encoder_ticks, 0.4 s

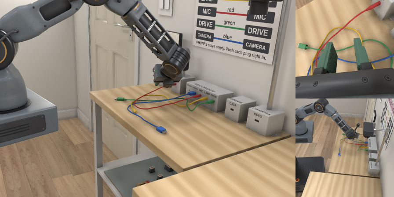R joints 25 53 83 -115 -63 -127, 615 -95 895, 40 71 -58, 86 -50 -2, 35. Torso joints 494. Base. Camera -178 -873 1207, 64 69 -33, 74 -67 3
2337,2647,2990,745,1331,606,35,494,0,0,2048

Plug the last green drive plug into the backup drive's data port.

2315,2677,2927,631,1209,567,35,494,0,0,2048
